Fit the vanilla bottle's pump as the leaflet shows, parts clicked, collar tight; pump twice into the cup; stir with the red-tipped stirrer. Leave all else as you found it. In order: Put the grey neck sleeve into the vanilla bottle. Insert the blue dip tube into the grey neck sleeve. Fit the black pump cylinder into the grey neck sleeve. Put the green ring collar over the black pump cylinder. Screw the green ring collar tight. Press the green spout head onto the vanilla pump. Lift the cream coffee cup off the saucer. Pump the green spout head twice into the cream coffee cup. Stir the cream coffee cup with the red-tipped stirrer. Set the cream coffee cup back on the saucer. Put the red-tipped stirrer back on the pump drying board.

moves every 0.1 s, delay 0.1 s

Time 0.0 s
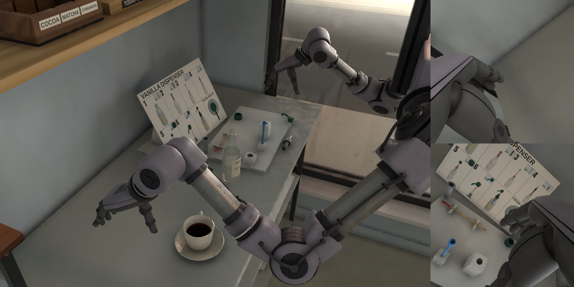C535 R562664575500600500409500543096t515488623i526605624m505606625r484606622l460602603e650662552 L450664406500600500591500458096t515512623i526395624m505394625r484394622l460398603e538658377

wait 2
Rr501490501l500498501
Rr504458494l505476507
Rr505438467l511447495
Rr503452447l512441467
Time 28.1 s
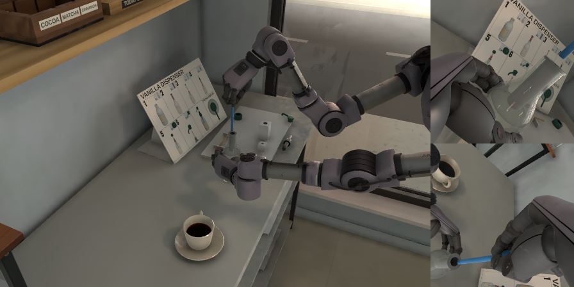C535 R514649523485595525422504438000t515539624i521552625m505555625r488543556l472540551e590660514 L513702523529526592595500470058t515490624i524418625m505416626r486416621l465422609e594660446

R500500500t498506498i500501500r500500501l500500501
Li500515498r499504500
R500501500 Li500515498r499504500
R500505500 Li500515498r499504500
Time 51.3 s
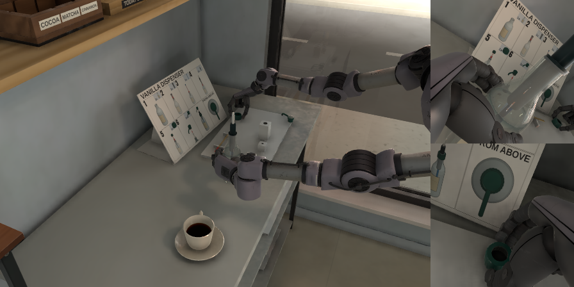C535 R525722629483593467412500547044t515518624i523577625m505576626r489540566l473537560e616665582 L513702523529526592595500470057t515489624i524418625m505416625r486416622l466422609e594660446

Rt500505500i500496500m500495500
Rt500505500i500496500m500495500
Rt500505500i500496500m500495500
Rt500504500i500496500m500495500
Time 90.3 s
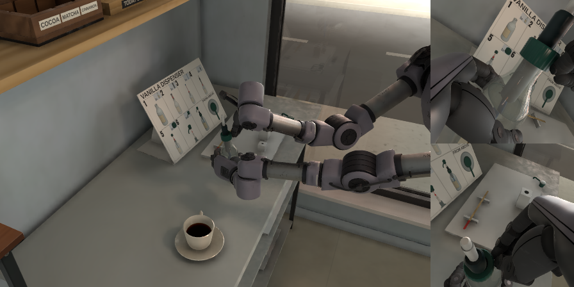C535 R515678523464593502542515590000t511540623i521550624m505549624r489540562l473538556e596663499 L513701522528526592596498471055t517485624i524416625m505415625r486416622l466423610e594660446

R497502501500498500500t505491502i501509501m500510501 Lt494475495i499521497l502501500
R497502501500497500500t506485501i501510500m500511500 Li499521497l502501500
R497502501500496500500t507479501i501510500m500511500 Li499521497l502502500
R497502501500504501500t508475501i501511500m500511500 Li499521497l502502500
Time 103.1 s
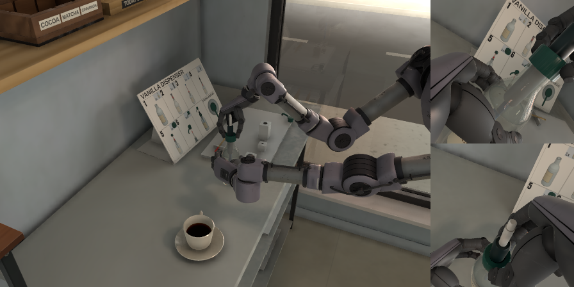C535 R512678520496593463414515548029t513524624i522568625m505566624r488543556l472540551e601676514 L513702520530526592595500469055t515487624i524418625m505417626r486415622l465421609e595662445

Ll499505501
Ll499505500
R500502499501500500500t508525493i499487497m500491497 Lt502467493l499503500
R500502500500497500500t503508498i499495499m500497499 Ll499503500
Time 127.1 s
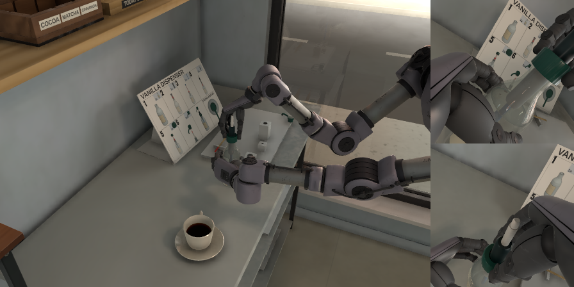C535 R513678519494595469407506536030t509523628i522569627m505567627r488565622l468565610e603678513 L513702519529526592595500470056t515489624i524419625m505417625r486416622l465422609e596665445

R500501499500495500500 Lt501491500i500505500m500503500r500501500l499500500
R500501500500491500500 Lt500501500i500499500m500499500r500499500
R499501500500489500500 Ll500499500
R499501499500489500500 Li500499500m500499500r500499500l500498500
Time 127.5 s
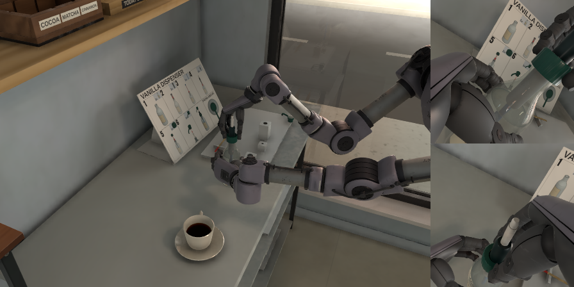C535 R513678519497595468404506527030t511523628i522569627m505566627r488565622l468565610e602678516 L513702519529526592596500470060t515492624i524418625m505416626r486415622l465422609e597665445

R500501499500489500500 Lt500499500i500499500m500499500r500499500
R500500499500489500500 Lt500502500i500497500m500497500r500496500l499497500
R500501500500487500500 Lt500507500i501494500m500493500r499493500l498493500
R499501500500485501500 Lt500509500i501491500m500491500r499491500l498490500
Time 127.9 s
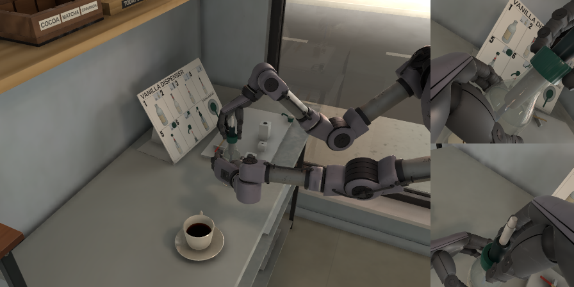C535 R513678519502595469401506511030t513523628i522569627m505566627r488565622l468565610e601677520 L513702519528526592596500471064t515493624i524415625m505414626r486412622l465418609e597665445

R500500500499483500500 Lt500508500i501490500m500490500r499490500l498492499
R500500499499481500500 Lt500505500i501492500m500492500r499492500l499495499
R500500500500482500500 Lm500496500r500496500l499496498
R500501500500484500500 Li500499500m500500499r500500499l499495498
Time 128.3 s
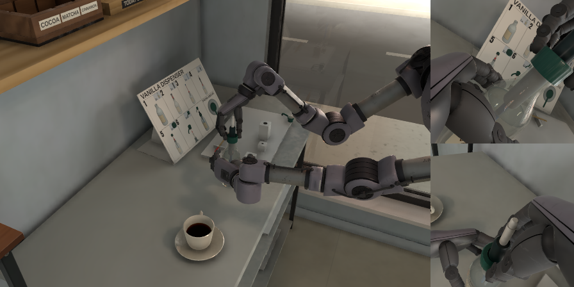C535 R513678519510595470401505485030t514523628i522569627m505566627r488565622l468565610e598674526 L513702519528526592596500471085t515503624i525403626m505402626r485401622l463409608e597665445

R500500500500488500500 Li500501500r500502500
R500500500500491500500 Lm500502500r500502500
Lr500502500
hold
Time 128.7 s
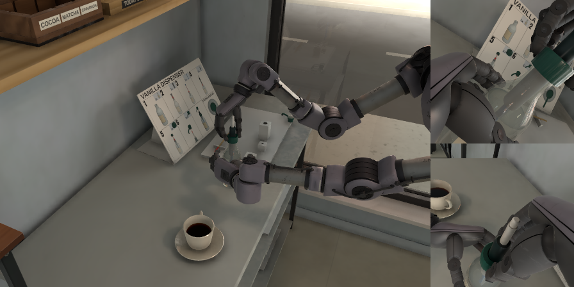C535 R513678519514595472405505470030t514523628i522569627m505566627r488565622l468565610e596672528 L513702519528526592596500471084t515503624i525404626m505403625r485402622l462406607e597665445

hold
Rt500509499i500497500m500494498
Rt500503500i500499500m500498500
Rt500499500i500501500m500501500
Rr500501500l500501500
Rt500499500i500501500r500502500l500502500
Ri500501500m500501500r500502500
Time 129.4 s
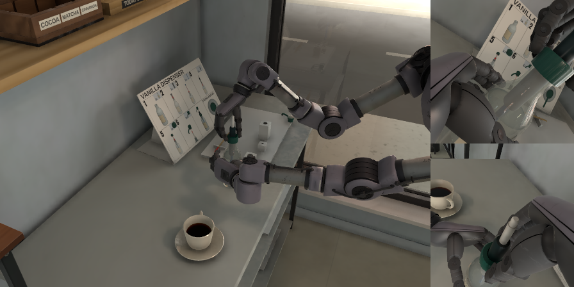C535 R513678519514595472405505470033t514522628i523572628m505567627r488565622l468566610e597672528 L513702519528526592596500471084t515503624i525404626m505404625r485403622l462406607e597665445

Rt500496499i500503499m500503499r500504500l499504500
Rt501499498i500503498m500505499r499507500l499506500
Rt501499497m500507499r499509500l498508500
R500500500i500503499m500508500r499510500l498509500
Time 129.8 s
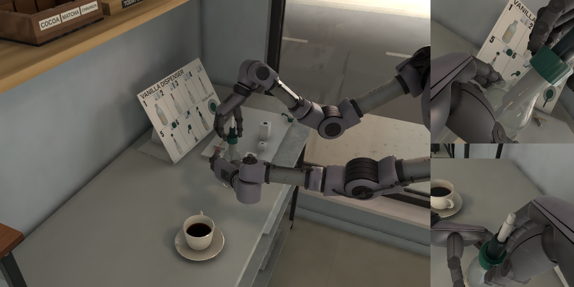C535 R513678519514595472405505470038t514520627i523574626m505571626r487572622l467572610e597672528 L513702519528526592596500471084t515503624i525404626m505404625r485403622l462406607e597665445

Rt500498498i500505499m500509499r499510500l498509500
Rt500495499i501507500m500510500r499510500l498509500
Rt500493500i501509500m500510500r499510500l499507500
Rt500491500i501510500m500510500r499510500l498509498
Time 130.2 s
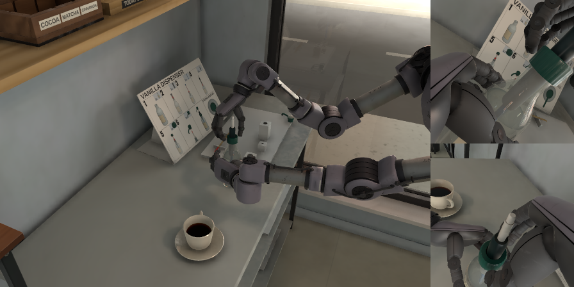C535 R513678519514595472405505470051t515517625i524581626m505583626r486585622l464584610e597672528 L513702519528526592596500471084t515503624i525404626m505404625r485403622l462406607e597665445

Rt500491500i501509500m500510500r499510500l498509497
Rm500506500r499506500l499506498
Ri500501500m500502500r500501500
R500500500500498500500i500498500m500498500l500499501
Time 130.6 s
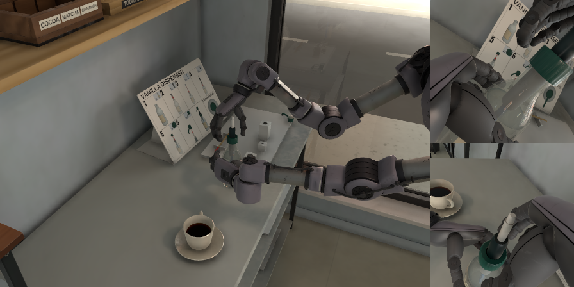C535 R513678519514595472405505470070t515507625i525591626m505594626r485596622l462594607e597672528 L513702519528526592596500471084t515503624i525404626m505404625r485403622l462406607e597665445

R500500500500497500500r500498500l500498501
R500500500500496500500i500497500m500497500r500497500l501497501
R499498501500497500500m500497500
R498489503500498500500m500497500r500497500l500498501
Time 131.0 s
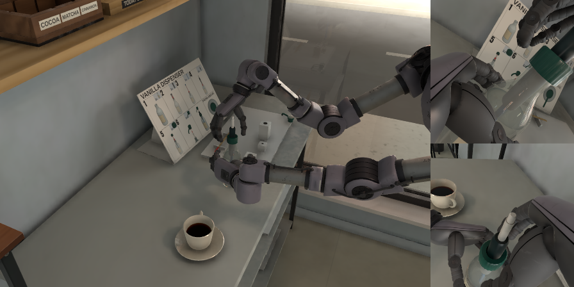C535 R513678519516595473406505466068t515506625i524588626m505591626r485593622l463591608e596671529 L513702519528526592596500471084t515503624i525404626m505404625r485403622l462406607e597665445

R498480505m500497500r500497500l500498501
R497476506r500497500
R497478505r500497500l500498501
R498487502
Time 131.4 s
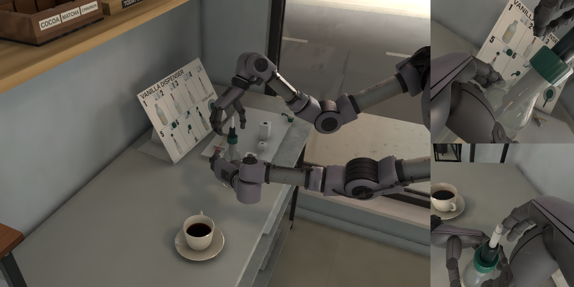C535 R512670521516595473407505465066t515506625i524587626m505588626r485589622l463589609e592666531 L513702519528526592596500471084t515503624i525404626m505404625r485403622l462406607e597665445

hold
hold
hold
Rt500499500i500501500
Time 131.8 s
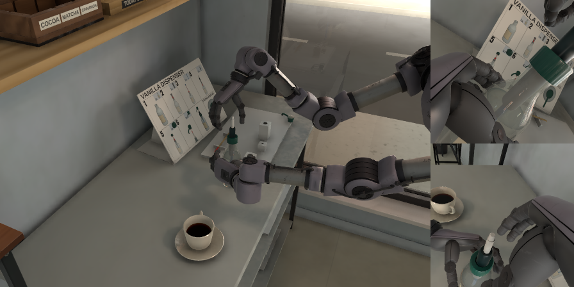C535 R511668521516595473407505465066t515506625i524587626m505587626r486588622l463588609e592665531 L513702519528526592596500471084t515503624i525404626m505404625r485403622l462406607e597665445

Rt500495500i501506501m500504500r501492499l500498500
Rt500488500i501513500m500510500r503468487l505479500
Rt501484499i501512500m500515500r503458467l509455485
Rt501487498i501510498m500514499r502466454l509455460
Rr501485464l504476453
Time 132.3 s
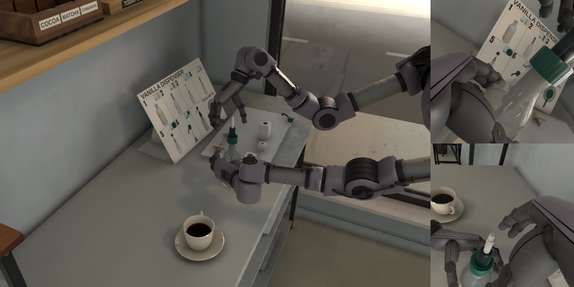C535 R511668521516595473407505465094t515492624i525601626m505600626r489547597l471549601e592665531 L513702519528526592596500471084t515503624i525404626m505404625r485403622l462406607e597665445

Rl500497469
Rr500499493
Ri500501500r500501495l500501497
hold
